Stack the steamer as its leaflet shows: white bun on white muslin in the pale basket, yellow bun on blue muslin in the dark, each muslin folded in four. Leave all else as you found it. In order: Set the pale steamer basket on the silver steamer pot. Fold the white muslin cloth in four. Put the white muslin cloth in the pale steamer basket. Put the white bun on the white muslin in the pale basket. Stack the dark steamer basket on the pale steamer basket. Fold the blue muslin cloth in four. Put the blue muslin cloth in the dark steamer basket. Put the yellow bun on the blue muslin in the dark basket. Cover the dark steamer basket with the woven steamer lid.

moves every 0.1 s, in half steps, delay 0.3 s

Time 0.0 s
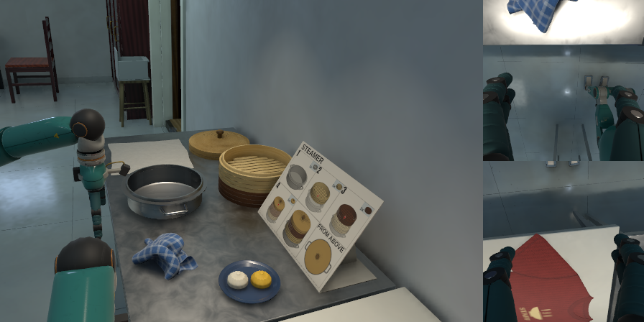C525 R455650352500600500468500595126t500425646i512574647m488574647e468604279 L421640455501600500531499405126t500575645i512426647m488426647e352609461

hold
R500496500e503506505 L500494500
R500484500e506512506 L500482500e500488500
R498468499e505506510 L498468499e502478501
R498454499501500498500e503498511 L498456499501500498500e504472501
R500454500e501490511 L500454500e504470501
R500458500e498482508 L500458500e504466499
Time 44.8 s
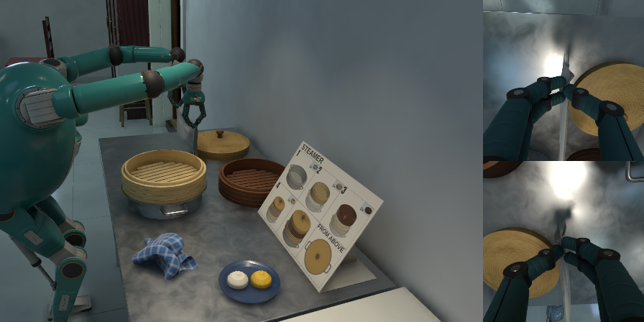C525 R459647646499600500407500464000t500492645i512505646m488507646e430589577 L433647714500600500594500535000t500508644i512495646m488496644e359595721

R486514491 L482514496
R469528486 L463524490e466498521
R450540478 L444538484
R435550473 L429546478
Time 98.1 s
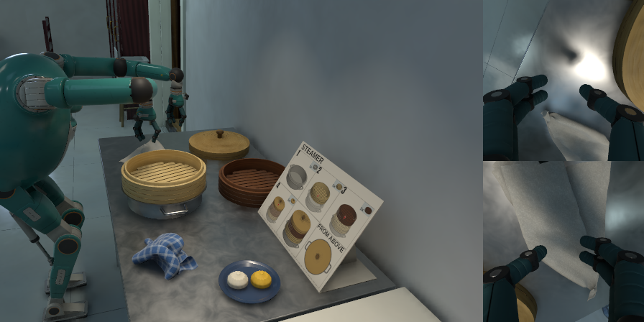C525 R406673662500600500406500534043t500469645i512529646m488529647e418599590 L430673723499600500577500436042t500530645i512471647m488471647e358614744

hold
B496499500
B485494501
B470487502
L494494494 B459482503
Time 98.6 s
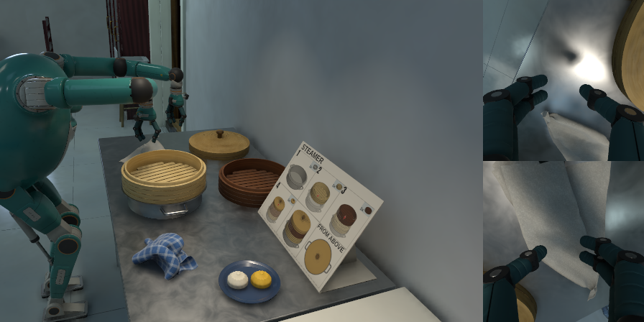C525 R406673662500600500406500534043t500469645i512529646m488529646e418599590 L430672723500600500577500436042t500530645i512471647m488471647e358614744

B455481503
B459483502
B470487502
B485494501
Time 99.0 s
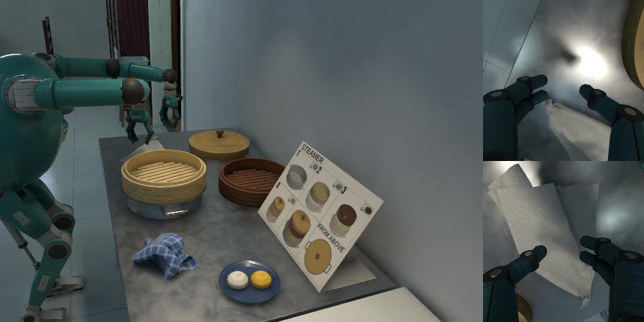C525 R397673654500600500406500533043t500469645i512529646m488529646e409599582 L421673715500600500577500436042t500530645i512471647m488471647e349614736

hold
hold
hold
hold
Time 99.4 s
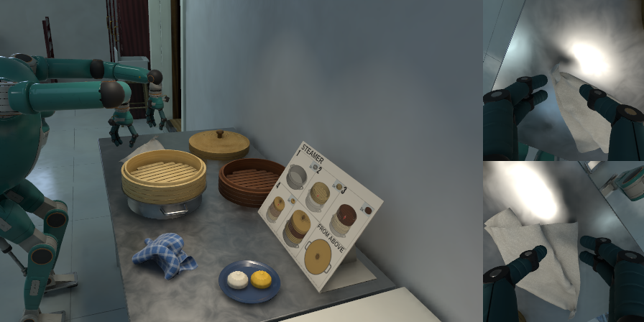C525 R385672644500600501406500533043t500469645i512530646m488529646e399599572 L409672705500600500577500437042t500530645i512471647m488471647e337614726

hold
hold
hold
R497516501 L497516503500496500500i500501500m500501500
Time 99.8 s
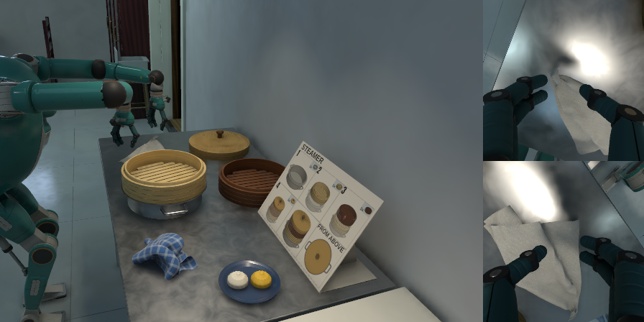C525 R386673645500600500406500533043t500469645i512529646m488529646e399599573 L410672706500600500577500437042t500530645i512471647m488471647e338614727

R495534503500498500500 L492532506500492500500t500494499i500505499m500505499
R493552502500496500500 L486550510500488500500t500498500i500502500m500503500
R491560503500496500500 L483558514500486500500t500493499i500505499m500506499
R491558503498496499500 L486556512500488500500t500501501i500500501m500500501
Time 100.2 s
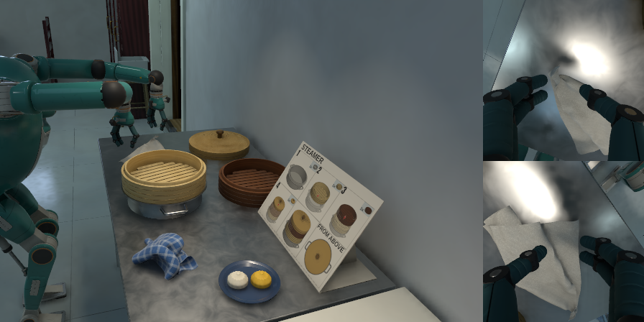C525 R386673645500600500406500533043t500469645i512529646m488529646e399599573 L410673706500600500577500437042t500530645i512471647m488471647e337614727

R495548503 L491546508500492500500
R497536501 L495536503500496500500
R500524500 L498524499500498500500t500501500i500499500m500499500
R498514499 L500514500
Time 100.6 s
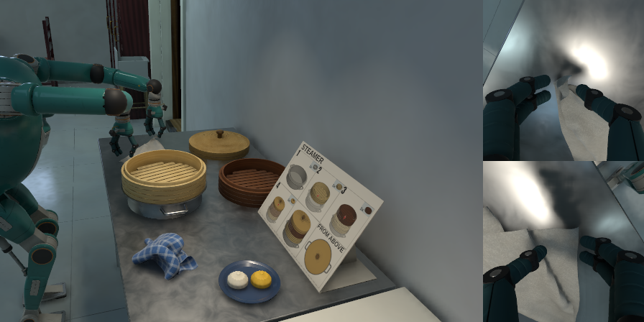C525 R384684646500600500405500531043t500469645i512529646m488529646e399607576 L407684708500600500583500444033t500525645i512475646m488476646e334620728

hold
R503508499
Ri500501501m500502501
Rt500504500i500497501m500497501 Lt500496500i500504500m500504500
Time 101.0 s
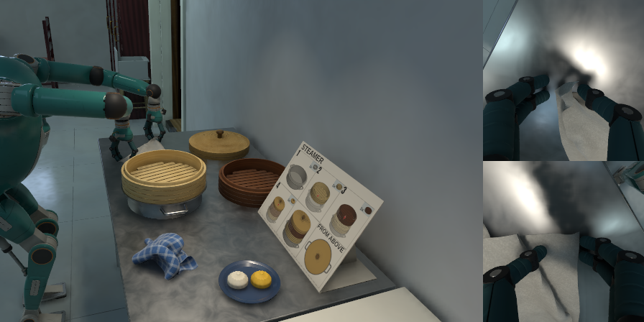C525 R383691646500600500405500530042t500469645i512529646m488528646e398610576 L406690709500600500585500447036t500527645i512474647m488474647e334622728

Li500505500m500505500
Ri500496501m500496501
Rt500504500i500496500m500496500 Lt500495500i500505500m500505500
Rt500504500i500495500m500495500 Li500504500m500504500
Rt500504500 Lt500495500i500504500m500504500
Rt500504500i500495500m500495500 Lt500495500i500504500m500504500
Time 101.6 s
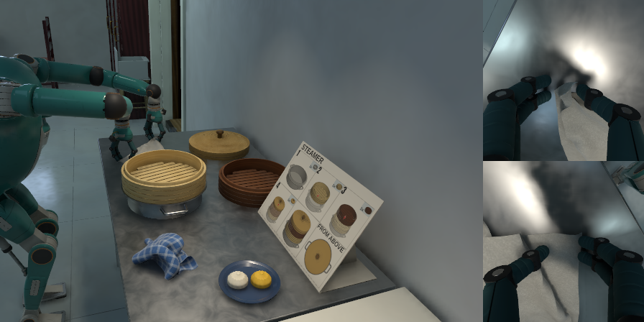C525 R383691646499600500405499530037t500473645i512527646m488526646e398610576 L406690709500600500585500447031t500525645i512477646m488477646e334622728

Rt500504500m500495500 Lt500495500i500504500m500504500
Rt500504500i500496500 Lt500495500i500504500m500504500
Rt500504500i500496500m500496500 Lt500495500i500504500m500504500
Rt500504500i500496500m500496500 Lt500495500i500504500m500504500
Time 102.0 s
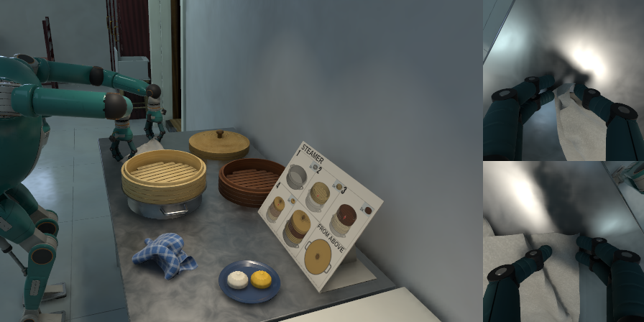C525 R383691646499600500405499530030t500477645i512524646m488523646e399610576 L406690709501600500585499447024t500522645i512481646m488481646e334622728

Rt500504500i500496500m500496500 Lt500495500i500504500m500504500
Rt500504500i500496500m500496500 Lt500495500i500504500m500504500
Rt500504500m500496500 Lt500495500i500504500m500504500
Rt500504501i500496501m500496501 Lt500494499i500504500m500504500
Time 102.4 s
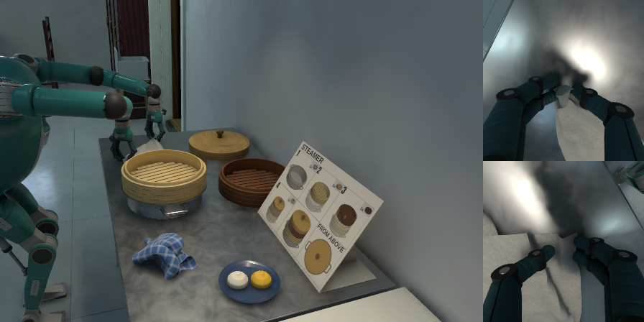C525 R383691646500600500405500530022t500480645i512521646m488519646e399610576 L406690708501600499585499447016t500519646i512486646m488486646e334622728

R498508499t500504501m500496501 Li500504500m500504500
Rt500505500i500496500m500496500 Lt500495500i500504500m500504500
Rt500506500i500495500m500495500 Lt500496500i500504500m500504500
Rt500506500i500495500m500495500 Lt500496500i500504500m500504500
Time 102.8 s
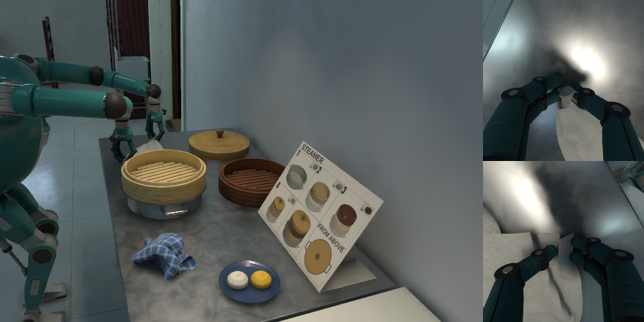C525 R384691646500600500405500530015t500484645i512517646m488515646e399610576 L406690708501600499585499447008t500515646i512490646m488490646e334622728

Rt500506500i500495500m500495500 Lt500496500i500504500m500504500
Rt500506500i500495500m500495500 Lt500496500i500504500m500504500
Rt500506500i500495500m500494500 L497510503t500496500i500504500m500504500
Rt500506500i500495500m500494500 Lt500495500m500504500
